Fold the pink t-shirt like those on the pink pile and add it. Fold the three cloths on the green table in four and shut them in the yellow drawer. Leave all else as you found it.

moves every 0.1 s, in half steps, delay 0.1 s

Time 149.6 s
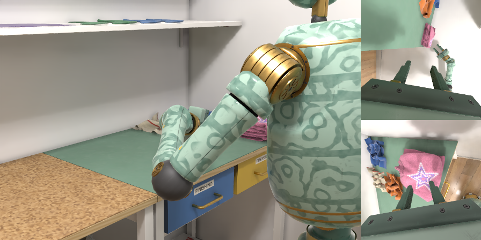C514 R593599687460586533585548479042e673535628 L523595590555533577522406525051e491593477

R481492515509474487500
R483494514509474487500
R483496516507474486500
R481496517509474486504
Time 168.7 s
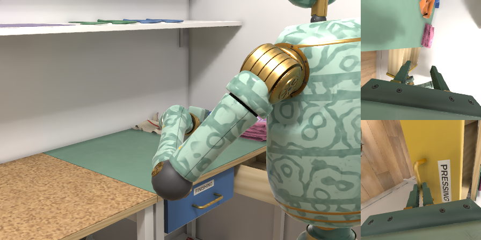C514 R637657614445567549449426544010e669559625 L523595590555533577522406525051e491593477

R520498479
R520498479
R518498481
R518498481
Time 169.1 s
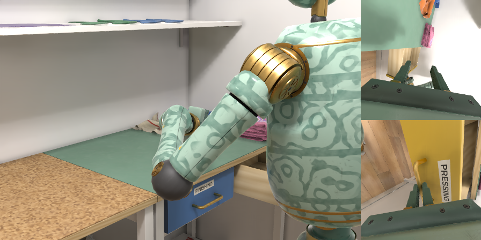C514 R638657612445567549449426544010e669560625 L523595590555533577522406525051e491593477

R520498479
R520498479
R520498479
R518498481
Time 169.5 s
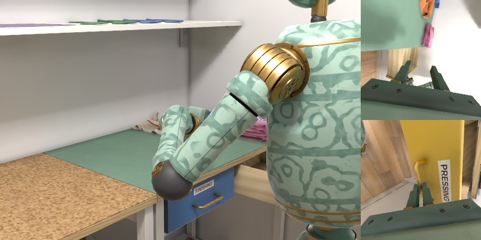C514 R640657611445567549449426544010e670561624 L523595590555533577522406525051e491593477

R518498481
R520498479
R520498479
R520498481
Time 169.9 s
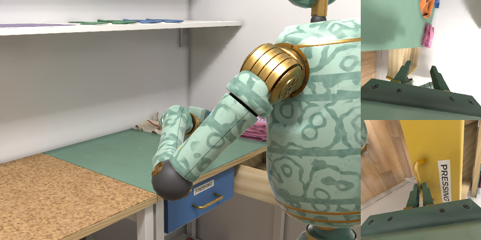C514 R642657609445567549449426544010e670561623 L523595590555533577522406525051e491593477

R518498481
R520498479
R520498479
R520498481
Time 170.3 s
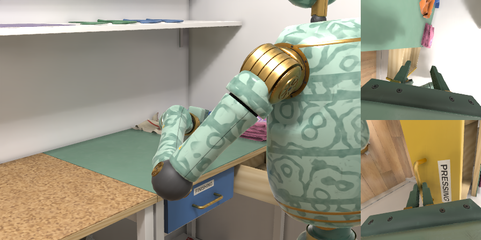C514 R644657607445567549449426544010e670562623 L523595590555533577522406525051e491593477

R518496481
R520496481
R520496479
R520496479
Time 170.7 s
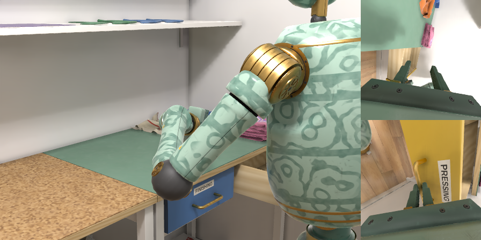C514 R646657606445568549449426544010e671563622 L523595590555533577522406525051e491593477

R518496481
R518496481
R520496481
R520496479495500497500
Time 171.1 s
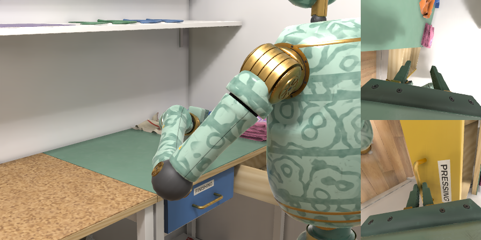C514 R648657604445568549449426544010e671564621 L523595590555533577522406525051e491593477

R520496481
R520496481
R520496481
R516496482
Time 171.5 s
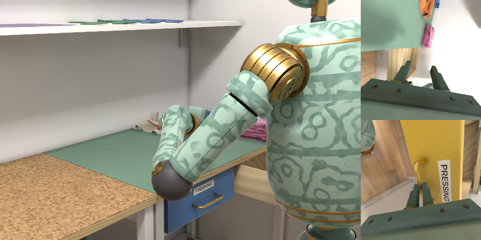C514 R650657602445568548448427545010e671564621 L523595590555533577522406525051e491593477

hold
R511496487
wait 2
R501498498500500500500
hold
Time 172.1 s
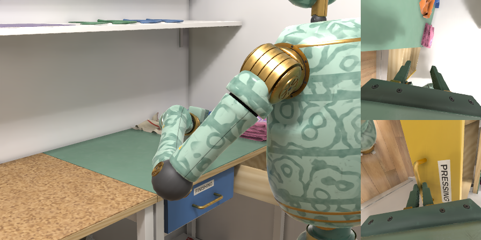C514 R650657602445568548448427545010e672564620 L523595590555533577522406525051e491593477

hold
hold
R500500500
hold
hold
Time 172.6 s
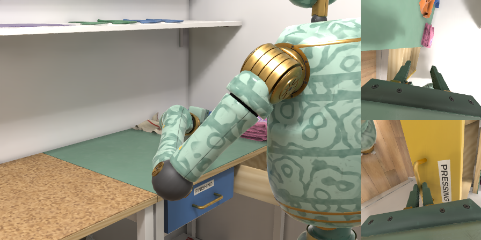C514 R650657602445568548448427545010e672564620 L523595590555533577522406525051e491593477

hold
hold
R500500500500500500526
hold
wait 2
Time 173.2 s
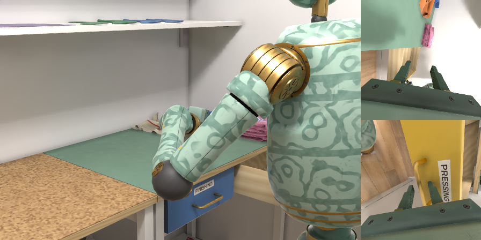C514 R650657602445568548448427545036e672564620 L523595590555533577522406525051e491593477

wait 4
R517490486498500499500
R532478472
R540462468498500500500
R539450472499500502497
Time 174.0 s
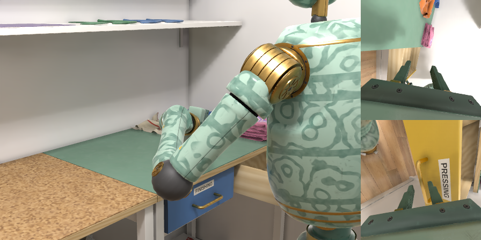C514 R655654598446569547448428546036e674562619 L523595590555533577522406525051e491593477

R526438490
R514430507
R509428520
R509432531500500500497
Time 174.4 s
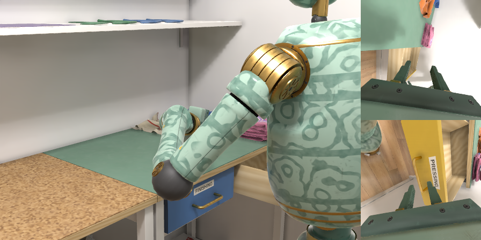C514 R660640597445569547448428546033e676550622 L523595590555533577522406525051e491593477

R504440542
R496452550500500500500
R479468557498500499500
R465482560496500499500
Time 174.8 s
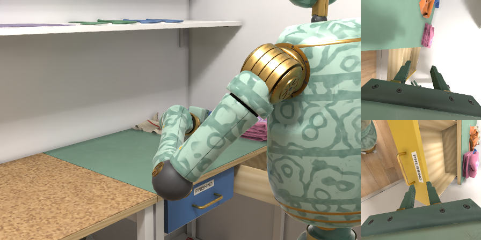C514 R660629605446570547448428547030e676536624 L523595590555533577522406525051e491593477

R457490560496502499500
R452492559
R448492556498502499500
R447492552498502499500
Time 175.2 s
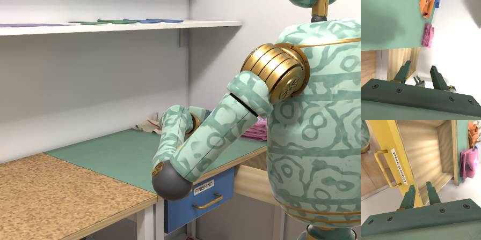C514 R650626620447572545448430550030e674520625 L523595590555533577522406525051e491593477

R443492546493504496500
R440492543488506495500
R439492537488508495500
R439494535486510495500
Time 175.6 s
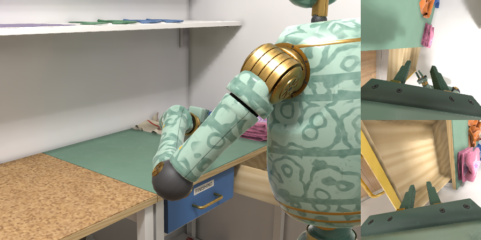C514 R637625630451576542448435556030e672513624 L523595590555533577522406525051e491593477

R436494534486510493500e483482508
R433494530486510493500
R435494528486510493500
R435492528486510493500
